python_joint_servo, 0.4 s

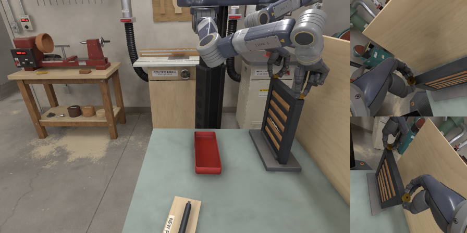R joints 26 78 -55 45 94 -102 -83, 577 -174 313, 0 1 -100, -22 98 1, 22, tips 14 25 124, 24 62 125, 6 62 126, -10 42 57, -22 41 51. L joints -20 109 -113 78 101 -107 158, 391 -53 312, 0 0 -100, -37 -93 0, 21, tips 15 -25 124, 24 -63 126, 6 -60 125, -10 -43 56, -22 -41 51. Torso joints 692. Base. Camera 944 -838 578, -78 42 -47, 48 87 -3
right.servo_j([0.458, 1.354, -0.962, 0.792, 1.646, -1.783, -1.440])
right.gripper.move(0.022)
right.move_thumb(0.014, 0.025, 0.124)
right.move_index(0.024, 0.062, 0.125)
right.move_middle(0.006, 0.062, 0.126)
right.move_ring(-0.010, 0.042, 0.057)
right.move_little(-0.022, 0.041, 0.051)
left.servo_j([-0.345, 1.900, -1.972, 1.358, 1.762, -1.875, 2.763])
left.gripper.move(0.021)
left.move_thumb(0.015, -0.025, 0.124)
left.move_index(0.024, -0.063, 0.126)
left.move_middle(0.006, -0.060, 0.125)
left.move_ring(-0.010, -0.043, 0.056)
left.move_little(-0.022, -0.041, 0.051)
torso.move(0.692)
base.move(0.000, 0.000, 0.000)

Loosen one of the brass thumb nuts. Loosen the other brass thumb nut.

right.servo_j([0.656, 1.220, -0.978, 1.228, 1.451, -1.481, -0.743])
right.gripper.move(0.034)
right.move_thumb(0.015, 0.021, 0.124)
right.move_index(0.024, 0.070, 0.125)
right.move_middle(0.006, 0.070, 0.125)
right.move_ring(-0.010, 0.041, 0.061)
right.move_little(-0.022, 0.040, 0.055)
left.servo_j([-0.208, 1.951, -1.907, 1.669, 1.474, -1.678, 2.366])
left.gripper.move(0.037)
left.move_thumb(0.015, -0.020, 0.124)
left.move_index(0.024, -0.071, 0.126)
left.move_middle(0.007, -0.072, 0.126)
left.move_ring(-0.010, -0.041, 0.060)
left.move_little(-0.022, -0.041, 0.054)
